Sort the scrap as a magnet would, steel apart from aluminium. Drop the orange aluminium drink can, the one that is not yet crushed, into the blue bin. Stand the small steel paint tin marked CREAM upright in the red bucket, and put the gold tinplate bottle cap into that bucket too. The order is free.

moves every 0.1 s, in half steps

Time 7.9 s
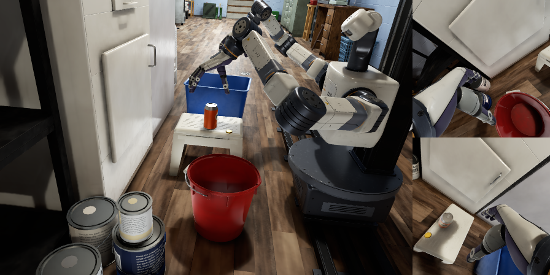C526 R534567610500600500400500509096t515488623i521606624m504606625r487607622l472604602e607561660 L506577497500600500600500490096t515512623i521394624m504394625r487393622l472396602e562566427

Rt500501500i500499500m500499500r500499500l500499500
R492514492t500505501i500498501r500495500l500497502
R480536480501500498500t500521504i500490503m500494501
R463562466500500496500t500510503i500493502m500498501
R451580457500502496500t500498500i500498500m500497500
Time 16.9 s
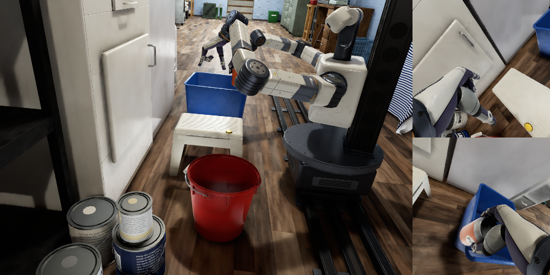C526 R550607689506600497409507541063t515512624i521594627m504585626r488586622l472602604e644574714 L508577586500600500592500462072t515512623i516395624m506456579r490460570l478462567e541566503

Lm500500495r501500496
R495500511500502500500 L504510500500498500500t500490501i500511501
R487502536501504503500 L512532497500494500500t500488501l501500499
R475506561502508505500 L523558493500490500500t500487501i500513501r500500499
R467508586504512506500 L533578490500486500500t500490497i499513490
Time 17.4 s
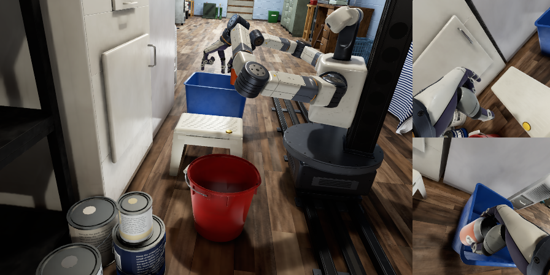C526 R547608695505600497410505544063t515512624i521594627m504585626r488586622l472602604e644575714 L510582586500600500594500465055t515501624i516406625m506456574r490460566l479461560e541568501

R462508601506516507500 L537592490500484500500t500489491i500513485
R459508609506516507500 L540600489500484500500t501487483i501511483
R459512609505516509500 L542602490500482500500t500490485i500503492e503538484
R458520604505516509500 L542600490501482498500t499496491i500502496e503534488
R461538599505516509500 L542600490499482497500t499499500i500502500
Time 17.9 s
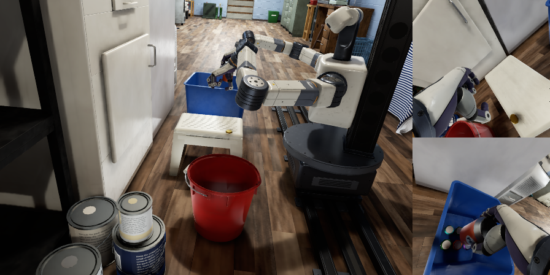C526 R537611721499600501417498555063t515512624i521594627m504585626r488586622l472602604e640577713 L520606583500600500598501479031t516485608i516421609m506456574r490460566l479461560e542578496

R465558589506514507500t500509500 L541600487498484499500t500493500i501508497m500500498r500500498l500499498
R470580572504510506500 L540600489500484500500t500497499i500502499m500501500r499500500l500500499
R479598552505508504500 L542600490500482500500t501500498i500499500m500500501l500500501
R486610531 L539598491500484500500m500500501r500500501l500500501e501546507
R494616515 L534596491500486500500e502542505
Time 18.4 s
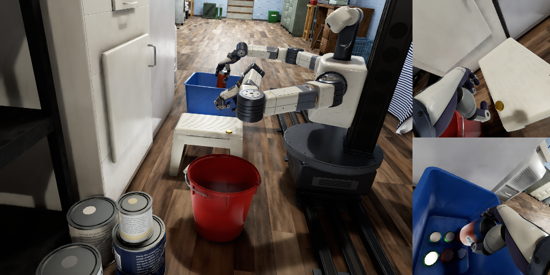C526 R530631738495600504422494562063t515512624i521594627m504585626r488586622l472602604e635585711 L530631581500600500600500494028t516483607i516424608m506457574r490460566l479461560e542590496

R498616505 L525588493500490500500i500499500e503538503
R500614500 L512572497
R501602498 L505548498498498499500
R501582498 L501522498
R500554500 L500506500
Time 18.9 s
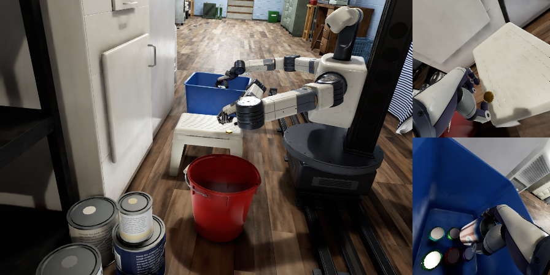C526 R530657738495600504422493562063t515512625i521594627m504585626r488586622l472602604e633595710 L533646579500600500600500499029t516484607i516423608m506456574r490460566l479461559e543597497

R500524500
R500506500 L500500500
hold
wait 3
R498498499
hold
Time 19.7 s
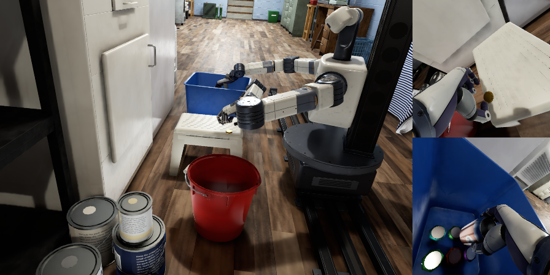C526 R530660738495600504422493562063t515512625i521594627m504585626r488586622l472602604e632596709 L533646579500600500600500499029t516484607i516423608m506456574r490460566l479461559e543597497

hold
hold
Rt500505500m500495499 L497518497
Rt500501500m500499500 L498536495
Rt500498500i500502500m500502500r500502500l500501499 L498544495
Rt500496500i500504500m500504500r500505500l500503498 L499540497
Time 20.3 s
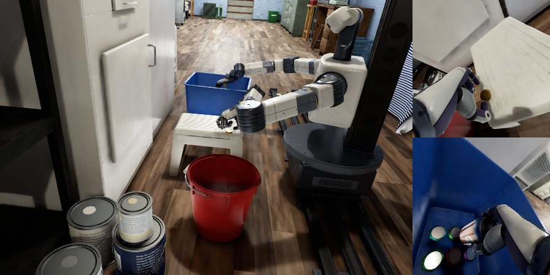C526 R530660738495600504422493562066t515510625i521596627m504587626r488587622l472602604e632596709 L533653579500600500600500499029t516484607i516423608m506456574r490460566l479461559e544599496

Rt500486500i500507499m500512500r500512500 L500530500
Rt500483499i500507498m500514499r500512500l500502499 L500522500
Rt500487499i500506498r500509500 L500512500
Rt500494500i500502500m500504500
Ri500499500l500498501
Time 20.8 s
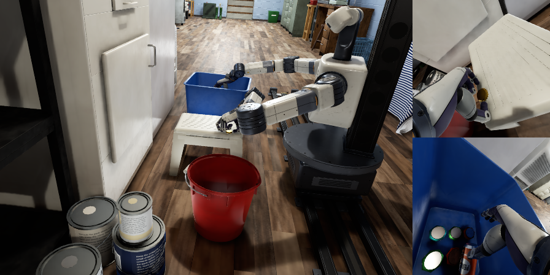C526 R530660738495600504422493562093t515493624i521602625m504601625r488600622l472604602e632596709 L533655579500600500600500499029t516484607i516423607m506456574r490460566l479461559e544601496

Rl500496502
hold
Rl501497502
Rl500499501
R500500500
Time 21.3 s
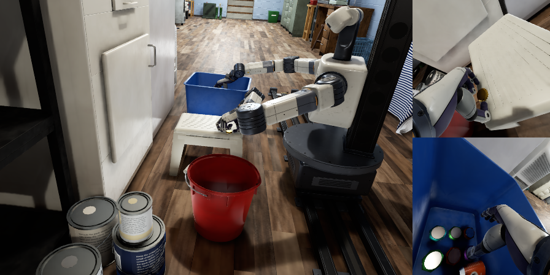C526 R530660738495600504422493562092t515493625i521600626m504600626r488600622l472600605e632596709 L533655579500600500600500499029t516484607i516423607m506456574r490460566l479461559e544601496

hold
R500496500 L501508498
R500476500 L501506498t501500500
R500450500 L501504498t501495499i500505500
R500420500
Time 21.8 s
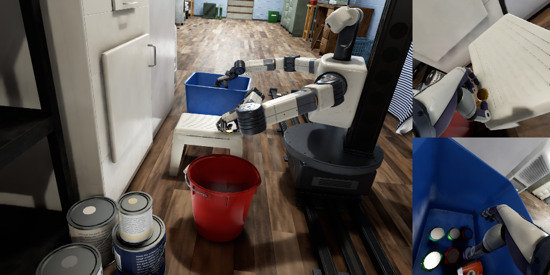C526 R530653738495600505422493562091t515493625i521600626m504600626r488600622l472600605e633594710 L533655579500600500600500499026t516482606i516425607m506456574r490460566l479461559e544601496

R501402498 Lt501495500
R503390497 Lt500497500i500505500
R508390492 Li500504501
R521398481 Li501504501
R537404470e540458513 Lt500499500i500504501e500500500
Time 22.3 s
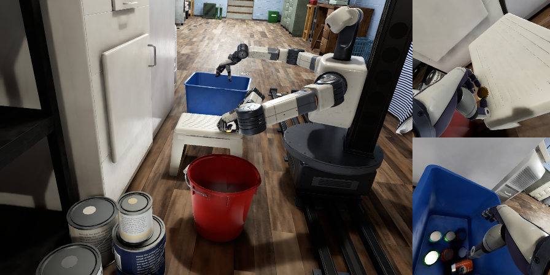C526 R533627736495600505422493562091t515493625i521600626m504600626r488600622l472600605e637585712 L533656579500600500600500499019t517477606i517431607m506456574r490460566l479461559e544601496

R553422460 Lt500497500i500504500
R560438452 Lt500496500i500505500
R556458457 Lt500499500i500501500
R541470466 Lt500498499i500503499m500500498r500500499l500500499
R521486481 Lt501497499m500500497r500500497l501500497
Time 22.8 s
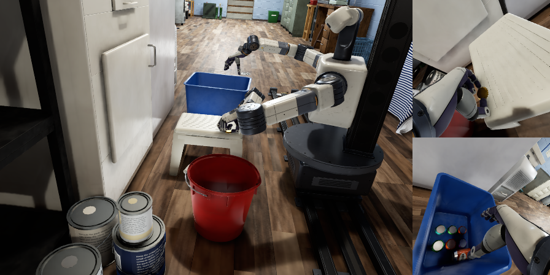C526 R545614726494600505422493562092t515493625i521600626m504600626r488600622l472600605e649579715 L533656579500600500600500499016t517476606i517433607m506456573r490460565l478461559e544601496

L500502500t501496499i501504499m500500497
L500494500t500497499m500500497r500500497
L500484500m500500497r500500497l500500498
R500502500 L500468500m500500497l500500498
L500454500t499497499i500505498m500500497r500500497l500500498e495476498
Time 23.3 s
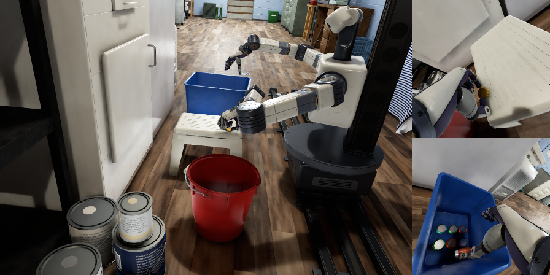C526 R546614726495600504422493562091t515493625i521600626m504600626r488600622l472600605e650579715 L533652579500600500600500499015t517474606i518433608m506456568r490460561l479461555e544600496

L500432496m500500497r500500497l501499498e493460495
L499414488
L497410472m500499498r500499498l500499498
L496420459
L496438455
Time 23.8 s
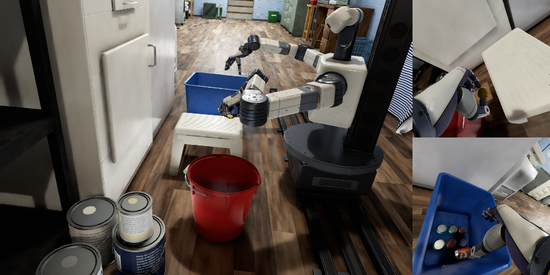C526 R546614726495600504422493562091t515493625i521600626m504600626r488600622l472600605e650579715 L532632573500600500600500499015t517474606i517433608m506455565r490459558l479460552e545590491

L496458463i501505498m500500499r499498499l500499499
L496478479
hold
hold
hold
hold
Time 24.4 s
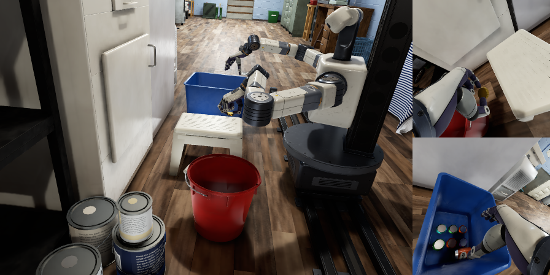C526 R546614726495600504422493562091t515493625i521600626m504600626r488600622l472600605e650579715 L532628569500600500600500499015t517474606i517433608m506456564r490458557l478459552e547588486

L500504476501508494500
L498508451500516489500
L496512424503526484500
L496516411503530479500
L495516402503534477500
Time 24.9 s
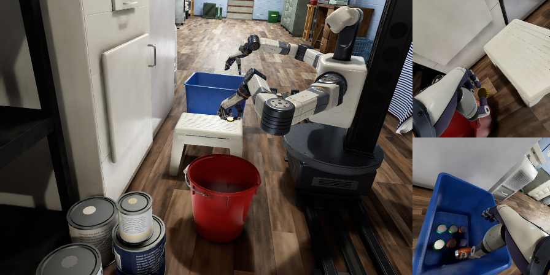C526 R546614726495600504422493562091t515493625i521600626m504600626r488600622l472600605e650579715 L532631553512599499597488481015t517474606i517433608m506456564r490457557l478459552e560587469

L496518400502534477500
L495516402501534478500
L493518401501534478500
L493516401501534478500
L495518402502536477500
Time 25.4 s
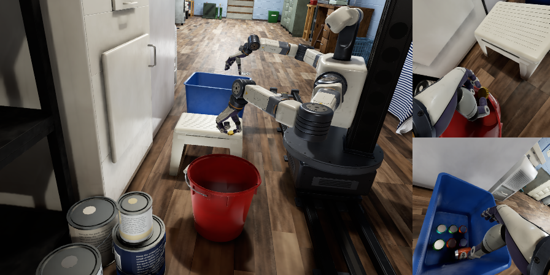C526 R546614726495600504422493562091t515493625i521600626m504600626r488600622l472600605e650579715 L531634529530595495584471454015t517474606i517433608m506456564r490457557l478459552e582583452

L495518402502536477500
L497520403501536478500
L497526403501534478500
L499538403501534478500
L501560413501532478500
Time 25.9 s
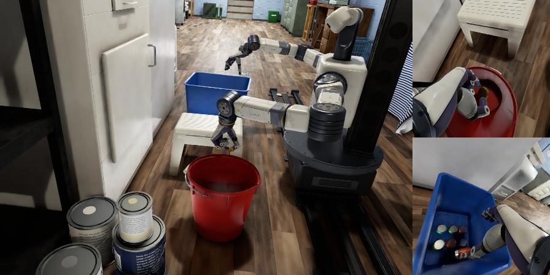C526 R546614726495600504422493562091t515493625i521600626m504600626r488600622l472600605e650579715 L531641504545588485560458432015t517474606i517433608m506456564r490457557l478459552e590581448

L503580423501530483500
L506600446501522487500
L508612466499514493500
L512618488
L512620499
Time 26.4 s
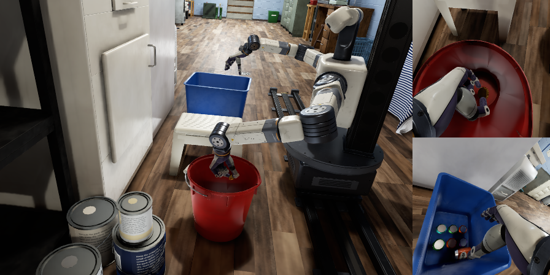C526 R546614726495600504422493562091t515493625i521600626m504600626r488600622l472600605e650579715 L533667494550584479547453425015t517474606i517433608m506456564r490457557l478459552e586583450

L512620503500500500500
L511620505
L514620504e462530522
L514620504
L510616502
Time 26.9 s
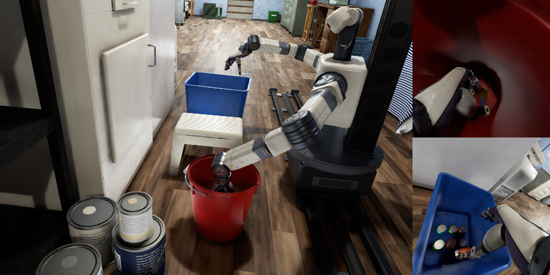C526 R546614726495600505422493562091t515493625i521600626m504600626r488600622l472600605e650579715 L536697495550584479546453425015t517474606i517433608m506456564r490457557l478459552e576591456

L512612503
L510594502
L507572503
L502548501
L500532500
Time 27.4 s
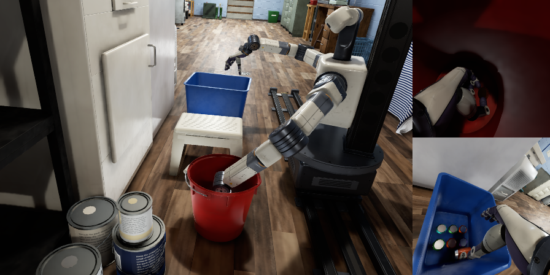C526 R546614726495600504422493562091t515493625i521600626m504600626r488600622l472600605e650579715 L538716495550584479546453425015t517474606i517433608m506456564r490457557l478459552e570602462

L500518500
hold
L500500500
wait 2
Lt499499500i500503499
Lt501500500i500501500
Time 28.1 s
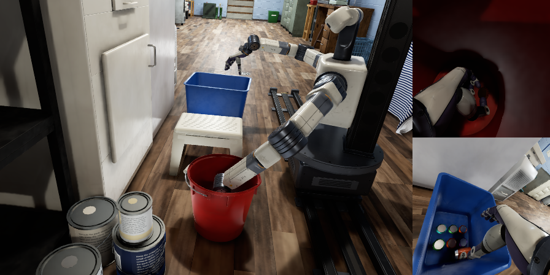C526 R546614726495600504422493562091t515493625i521600626m504600626r488600622l472600605e650579715 L538718495550584479547453425015t517474607i517433608m506456564r490457557l478459552e570604463

Lt500502500i500498500
Lt499510500i498488500m500501504r500500502l500501502
Lm500500506r500500504l500500503
Li499492500m500501507r500500504l500501504
Lm500500506r500502506l500501502
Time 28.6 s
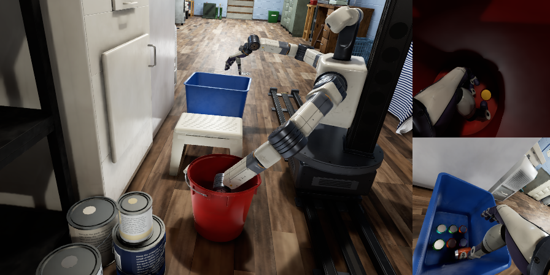C526 R546614726495600504422493562091t515493625i521600626m504600626r488600622l472600605e650579715 L538718495550584479547453425028t516483606i516424607m506456570r490458560l478459555e570604463

Li500498500r500502504l501502504
L498488499i500498500r500502503
L494464499m500500501r500500502
L488434497m500500501l500500502
L486412496r500500501
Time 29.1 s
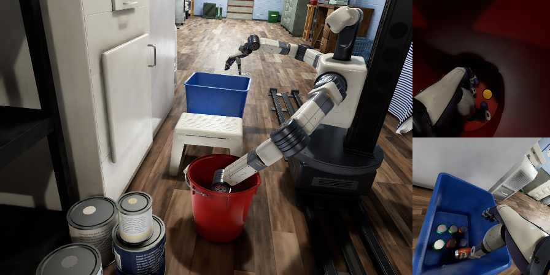C526 R546614726495600504422493562091t515493625i521600626m504600626r488600622l472600605e650579715 L537711495550584479547453425029t516483607i516422607m506457574r490460565l479461559e571600461

L485398495i500501500
L482392496
L483392495
L483390495
L483390495500500500500
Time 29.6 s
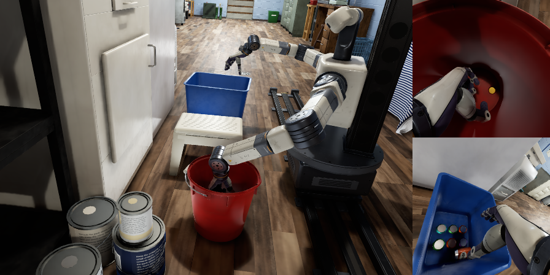C526 R546614726495600504422493562091t515493625i521600626m504600626r488600622l472600605e650579715 L533685494550584479547453425029t516483607i516423607m506456574r490460566l478461560e579589454

L483392495500498504500
L483390495498496510500
L483390495497494516500
L483392495497492521500
Re499500502 L483392495496490524500e550482481
